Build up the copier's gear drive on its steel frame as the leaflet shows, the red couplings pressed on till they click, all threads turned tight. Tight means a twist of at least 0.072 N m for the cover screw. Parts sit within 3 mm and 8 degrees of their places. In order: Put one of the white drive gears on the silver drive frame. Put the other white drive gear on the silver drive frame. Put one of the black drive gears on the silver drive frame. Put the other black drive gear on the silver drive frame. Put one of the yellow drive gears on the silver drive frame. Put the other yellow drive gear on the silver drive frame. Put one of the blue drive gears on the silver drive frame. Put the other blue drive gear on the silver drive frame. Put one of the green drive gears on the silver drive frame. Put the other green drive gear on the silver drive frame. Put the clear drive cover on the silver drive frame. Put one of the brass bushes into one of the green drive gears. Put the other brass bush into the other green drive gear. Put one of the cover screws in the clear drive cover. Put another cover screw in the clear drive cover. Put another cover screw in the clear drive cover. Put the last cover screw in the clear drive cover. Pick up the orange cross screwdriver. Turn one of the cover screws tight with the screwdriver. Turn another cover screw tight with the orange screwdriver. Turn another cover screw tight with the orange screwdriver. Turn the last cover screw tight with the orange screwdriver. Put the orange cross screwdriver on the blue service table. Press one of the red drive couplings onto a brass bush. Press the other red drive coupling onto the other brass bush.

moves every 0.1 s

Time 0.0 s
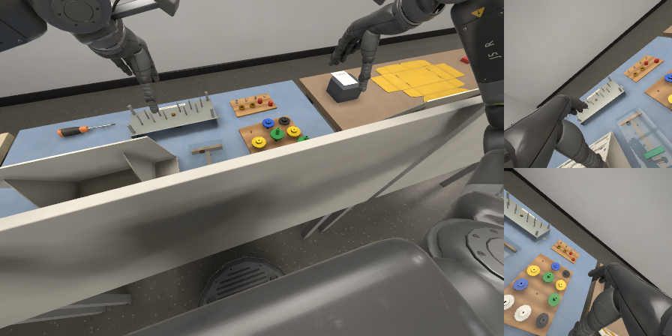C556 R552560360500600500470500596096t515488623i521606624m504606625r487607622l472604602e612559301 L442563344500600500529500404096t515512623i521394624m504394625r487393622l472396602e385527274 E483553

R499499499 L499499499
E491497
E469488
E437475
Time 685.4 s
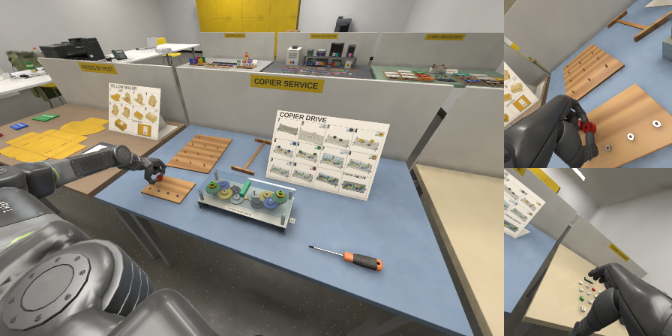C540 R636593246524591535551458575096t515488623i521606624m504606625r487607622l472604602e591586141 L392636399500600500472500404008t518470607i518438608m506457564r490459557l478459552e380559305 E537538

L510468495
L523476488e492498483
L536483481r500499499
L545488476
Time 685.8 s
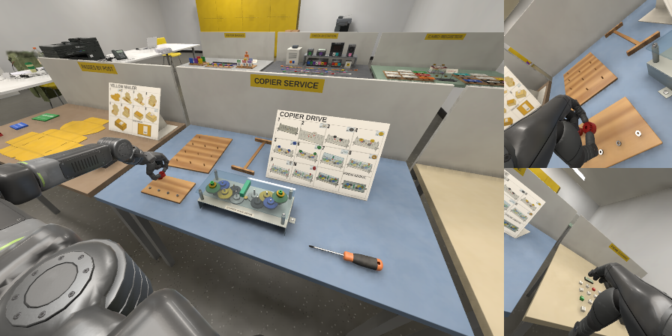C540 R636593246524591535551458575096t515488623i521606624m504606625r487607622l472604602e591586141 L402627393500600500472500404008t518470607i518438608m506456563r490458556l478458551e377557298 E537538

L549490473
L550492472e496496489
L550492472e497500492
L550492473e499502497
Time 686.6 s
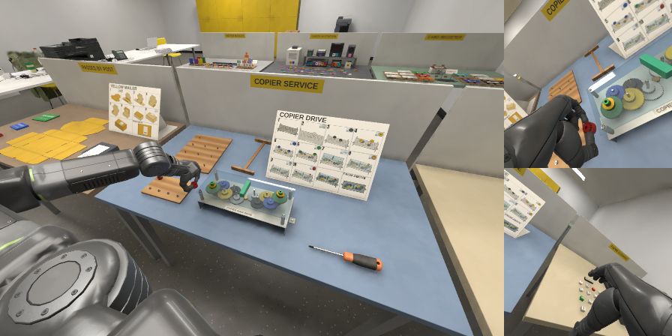C540 R636593247524591535551458575096t515488623i521606624m504606625r487607622l472604602e591586141 L442620370500600500472500404008t518470607i518438608m506456563r490457556l478458551e376556296 E537538

L552492482e511504526
L555492488
L556492494
L557491496
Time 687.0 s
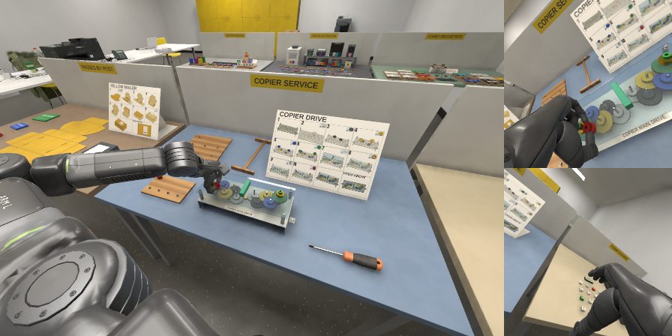C540 R636593246524591535551458575096t515488623i521606624m504606625r487607622l472604602e591586141 L464617365500600500472500404008t518470607i518438608m506456563r490457556l478458551e383557310 E537538

L557492497
L557492497500501500500
L557492497
L557492497e550496541
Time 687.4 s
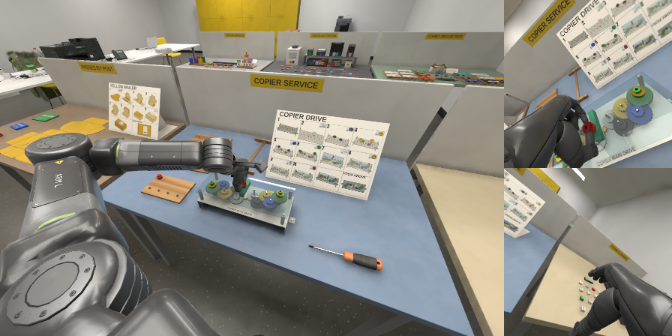C540 R636593246524591535551458575096t515488623i521606624m504606625r487607622l472604602e591586141 L487613363500600500472500404008t518470607i518438608m506456563r490457556l478458551e399558329 E537538

L557492497e553494537
L557491497e554497532
L554492496e554498526
L545495497
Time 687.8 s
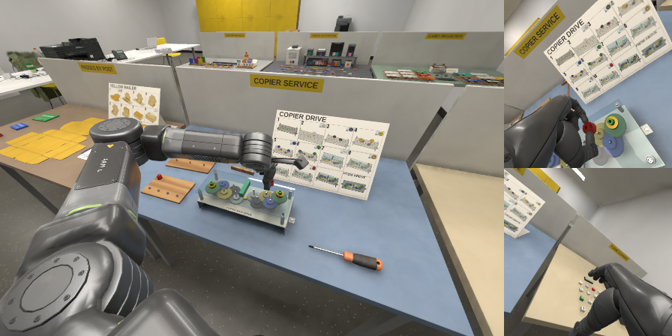C540 R636593246524591535551458575096t515488623i521606624m504606625r487607622l472604602e591586141 L509610361500600500472500404008t518470607i518438608m506456563r490457556l478458551e420556342 E537538

L532499498
L516502499
L505505500
hold
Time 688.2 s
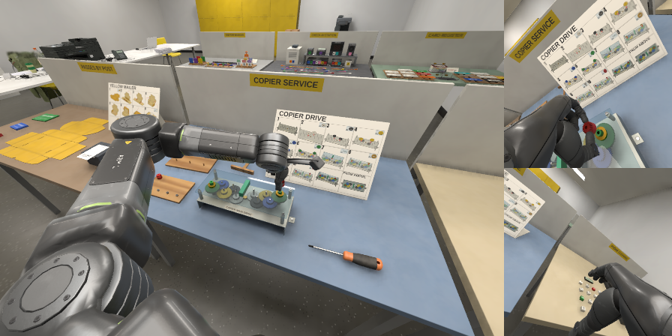C540 R635592246524591535551458575096t515488623i521606624m504606625r487607622l472604602e590586141 L515611361499600500472500404008t518470607i518438608m506456563r490457556l478458551e429556345 E537538

L499502500
hold
hold
L500500501
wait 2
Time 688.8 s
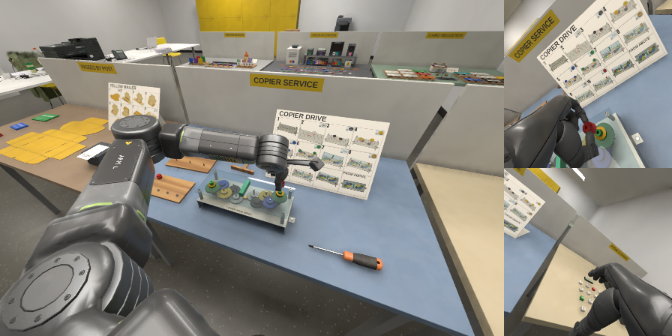C540 R636592246524591535551458575096t515488623i521606624m504606625r487607622l472604602e591586141 L516612361500600500472500404008t518470607i518438608m506456563r490457556l478458551e429557345 E537538

hold
hold
L498500500
hold
